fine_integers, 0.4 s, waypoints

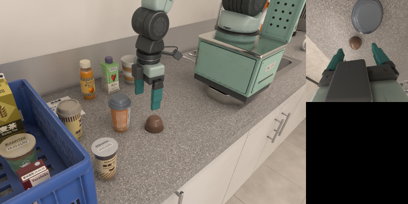R 423 -46 120, 0 0 -100, -17 -98 0, 88. Camera 809 387 492, -57 -60 -56, -75 66 5
42257,-4649,11961,31272,-2718,31,8750

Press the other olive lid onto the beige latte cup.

40101,-3068,7545,31036,-4672,23,8750
